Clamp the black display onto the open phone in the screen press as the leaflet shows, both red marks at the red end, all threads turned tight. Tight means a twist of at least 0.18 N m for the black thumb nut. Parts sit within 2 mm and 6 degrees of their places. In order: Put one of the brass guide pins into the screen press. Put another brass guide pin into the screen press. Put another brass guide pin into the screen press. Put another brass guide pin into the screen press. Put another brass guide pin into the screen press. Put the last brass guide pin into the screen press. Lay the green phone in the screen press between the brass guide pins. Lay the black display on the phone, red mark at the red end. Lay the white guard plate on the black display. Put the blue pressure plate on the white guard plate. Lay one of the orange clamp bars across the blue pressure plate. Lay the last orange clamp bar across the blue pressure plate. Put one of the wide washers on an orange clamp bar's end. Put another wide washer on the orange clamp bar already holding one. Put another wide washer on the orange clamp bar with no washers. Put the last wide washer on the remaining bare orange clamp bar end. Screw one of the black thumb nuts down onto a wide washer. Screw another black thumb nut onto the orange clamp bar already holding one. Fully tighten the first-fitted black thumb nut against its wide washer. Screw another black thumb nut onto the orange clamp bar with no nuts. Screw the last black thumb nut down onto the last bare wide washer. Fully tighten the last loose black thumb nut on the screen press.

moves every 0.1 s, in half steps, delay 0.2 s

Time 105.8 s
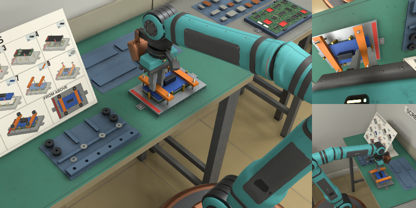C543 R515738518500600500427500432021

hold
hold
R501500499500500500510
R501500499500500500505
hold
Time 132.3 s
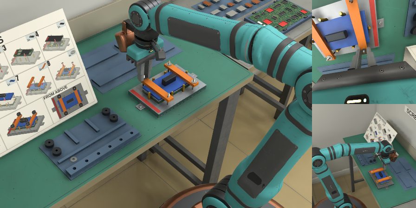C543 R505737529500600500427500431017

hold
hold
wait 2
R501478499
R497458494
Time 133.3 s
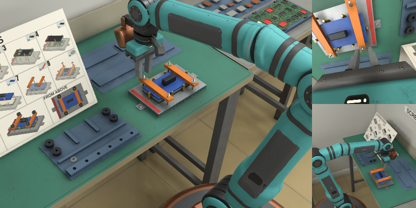C543 R504732527500600500427500431026

R435496386
R433502382
R433506379
R433510379
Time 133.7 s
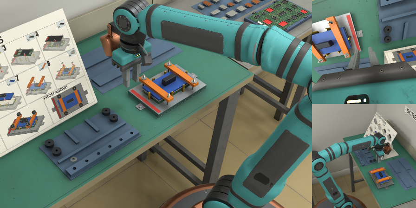C543 R494730510501600500427501431026

R433512379
R432516380
R432518380
R432520380
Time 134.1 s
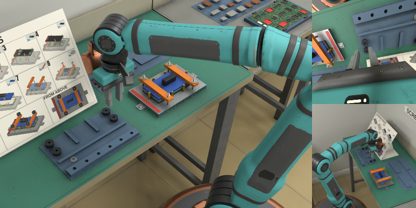C543 R483731490501600501427501431026

R432524380
R433528382
R435534386
R441538394
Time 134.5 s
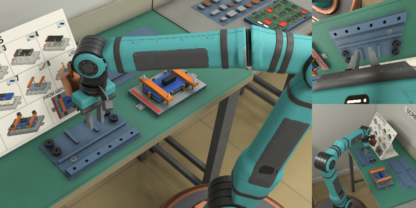C543 R471735471500600501427501431026

R454538418
R470536444
R484524471
hold
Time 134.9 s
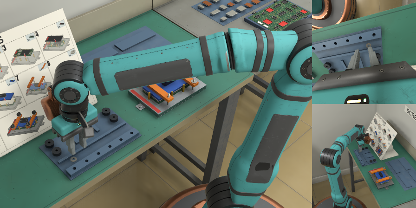C543 R461741454501600501427501431026

hold
hold
hold
hold
hold
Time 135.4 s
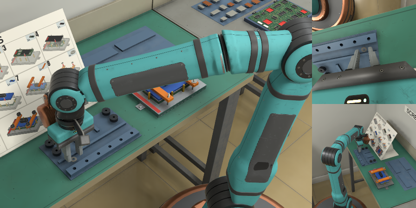C543 R460744452500600500427500431026

R503498500
R504498501
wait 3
R504510498
R504520498
R504524498
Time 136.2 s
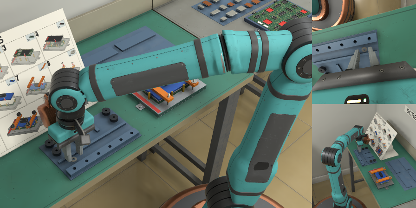C543 R460744452500600500427500431026

R503520500
hold
R503504500
R503500500
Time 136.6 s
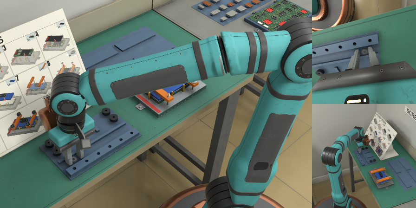C543 R460748452500600500427500431026

R503498500501500501487
hold
hold
hold
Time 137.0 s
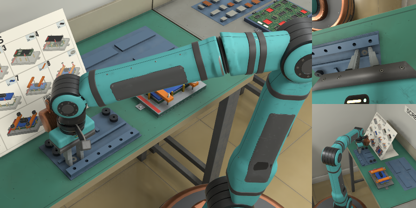C543 R460748452500600500427500431017

R503498500500500500496
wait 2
R506480503
R513462510
R538450530
R564450552
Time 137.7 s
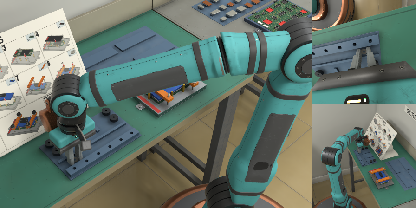C543 R460748452500600500427500431016

R588458573
R601464582
R606472586
R607476590
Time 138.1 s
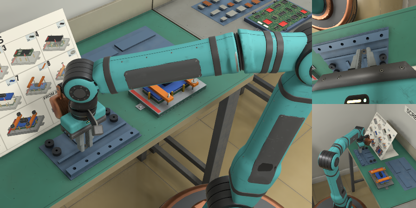C543 R469740459500600500427500431016

R607480590
R607482590
R609482589
R609484589
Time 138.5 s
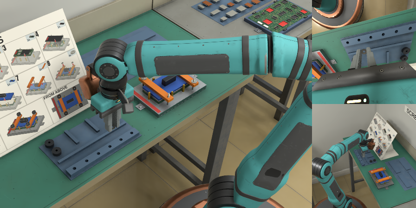C543 R486736475499600499427499431016

R606484589
R604486588
R601486585
R597486581
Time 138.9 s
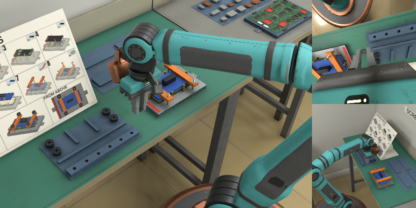C543 R504733490499600499427499431016

R583488570
R564488555
R539492534
R519494518
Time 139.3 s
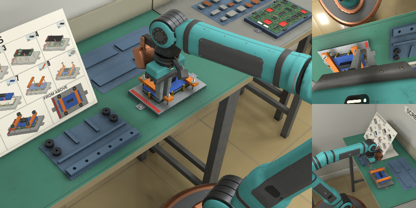C543 R520731503499600499427499431016

hold
hold
hold
hold
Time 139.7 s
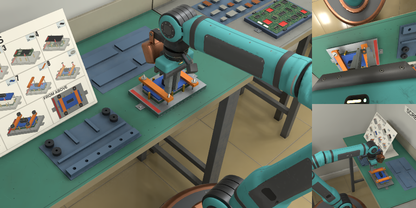C543 R525730508500600500427500431016

hold
hold
R499500499
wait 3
R496508502
R494518503
R494524503
R497522503
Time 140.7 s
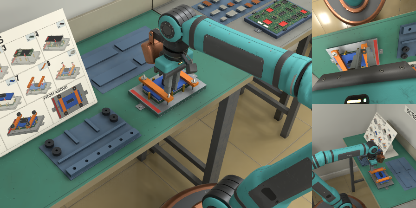C543 R525731508500600500427500431016

R500520500
R501518499
R500518500
R500514500
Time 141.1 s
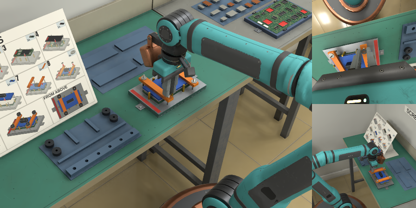C543 R524734508500600500427500431017

R500508500
hold
hold
hold
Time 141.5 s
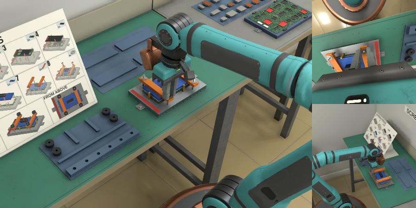C543 R524737508500600500427500431016

R500500500500500500510
hold
hold
hold
hold
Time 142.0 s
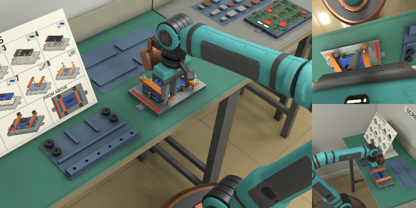C543 R524738508500600500427500431026

hold
R500478497
R494460494500500500509
R470454485500492500500
R437464473500482500500
R406482462500474500500
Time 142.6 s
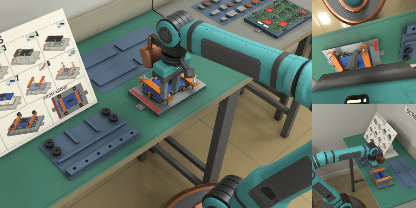C543 R524734508500600500427500431035

R387498453500470500500
R378514448499466501500
R376524447498466501500
R380534449498466501500
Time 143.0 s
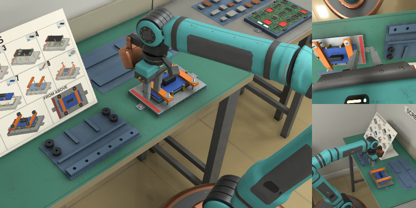C543 R509731502500600501438501421035

R392542454498470501500
R418546465498478501500
R446542475498486501500
R473528486
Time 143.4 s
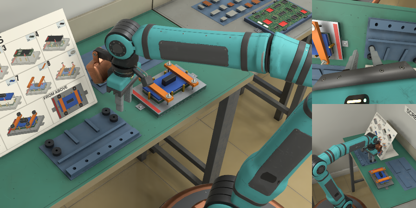C543 R489737494500600500454501411035

R488514494501496502500
hold
hold
hold
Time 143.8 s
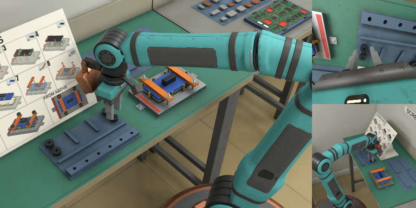C543 R484742492500600500458500409035

R501512497
R501524497
R501532497
R502528499
R502518499
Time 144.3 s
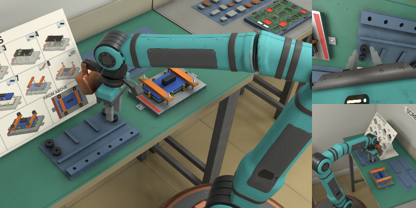C543 R484744492500600501459500409035

hold
hold
R502498499500500500482
R502498499
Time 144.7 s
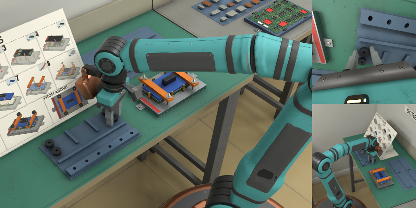C543 R484748492500600500459500409035

hold
hold
hold
R502498499500500500493
R502498499500500500504
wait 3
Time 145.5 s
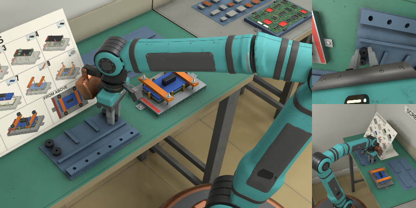C543 R484748492500600500459500409024

hold
hold
hold
R503498497
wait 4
R503478501500498500500
R505456506500492500500
R521436528500466500500
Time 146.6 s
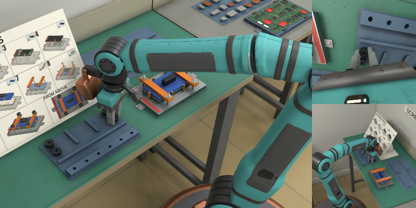C543 R484748491500600500459500409024

R540432552500438500500
R558442574500414500500
R566454584500402500500
R568466588500396500500
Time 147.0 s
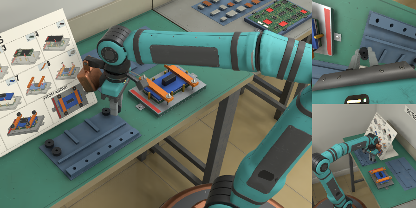C543 R487739495500600500474500403024

R568474589502394500500
R570480589502394498500
R569484589503394499500
R568486590501394498500
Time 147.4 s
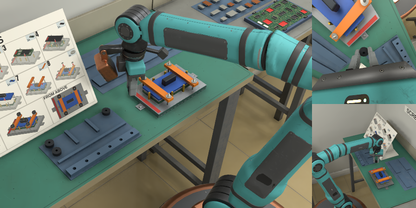C543 R497733510499600499532500405024

R569488591501394498500
R570488591501394499500
R569490591502394499500
R570490590502394499500
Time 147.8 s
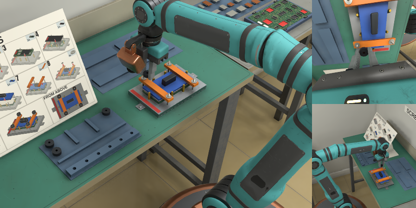C543 R509730525499600499581500442024

R568492590504396499500
R558496574504412497500
R544502554502436498500
R526504532500462498500
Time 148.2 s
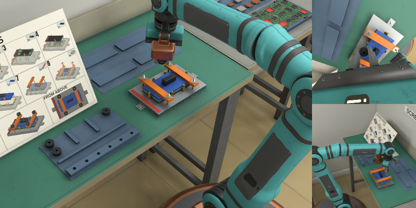C543 R520729541499600499600501500024

hold
hold
hold
hold
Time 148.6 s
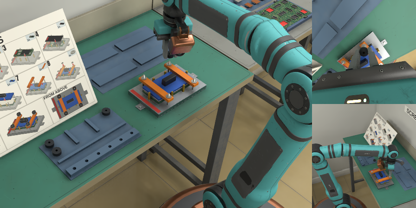C543 R526729548500600499596500529024

R501510498
R501520496
R501526496
R501526496
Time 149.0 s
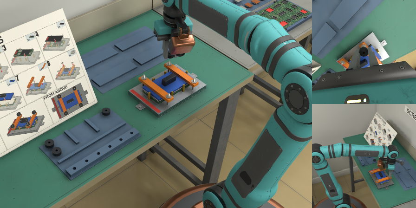C543 R526730548500600500596500530024

R501522498
R501516498
R502510501
R503504499
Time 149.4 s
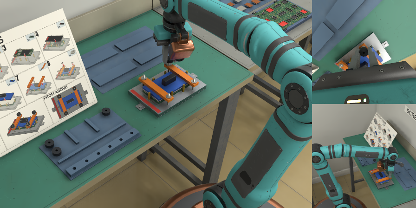C543 R526735548500600500596500529024

hold
hold
R502500501502542501500
R501500498502586501500
R500500500500620500500
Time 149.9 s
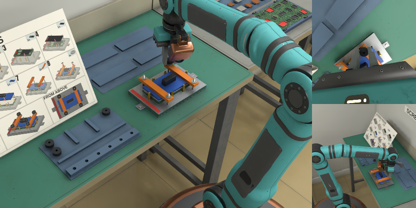C543 R526735548500600500596500529024

R500500500500630500500
R500500500500634500500
R502500499500634500500
R502500499500634500500
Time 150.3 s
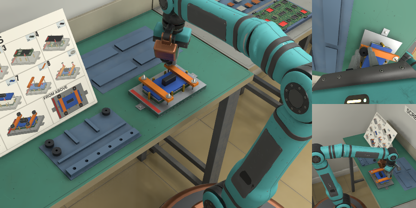C543 R526735548500600500593500464024

R502500499500634500500
R503500500500634500500
R502500501500634500500
R502500501500634500500
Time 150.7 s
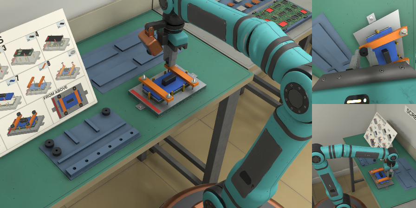C543 R525735548500600500541500409024

R502500500500634500500
R502500500500634500500
R502500499500634500500
R502500499500634500500
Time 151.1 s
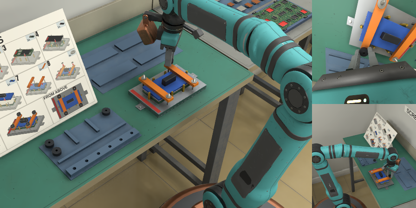C543 R525735548500600500465500406024

R502500499500634500500
R503500500500634500500
R503500499500634500500
R503500499500634500500
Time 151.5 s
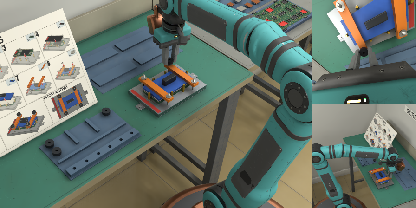C543 R526735548500600500409500458024

R502500498500634500500
R502500498500634500500
R501500498500634500500
R502500499500634500500
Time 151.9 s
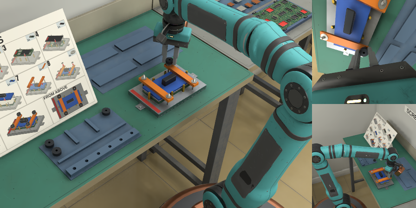C543 R526735548500600500406500534024

R502500499500634500500
R501500499500634500500
R501500498500632500500
R501500498500632500500
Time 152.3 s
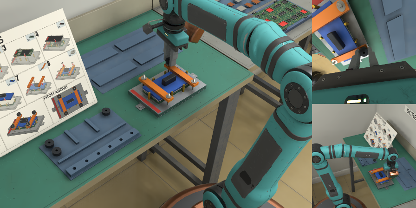C543 R526735548500600500457500590024

R500500498500632500500
R500500498500634500500
R501500498500626500500
R502500499501590502500
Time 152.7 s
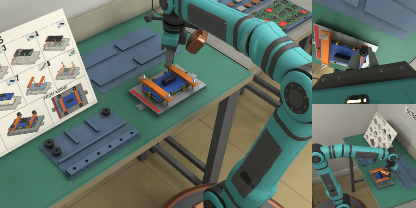C543 R526736548500600500532500595024

R502500499501550502500
hold
hold
R501500499500500500500
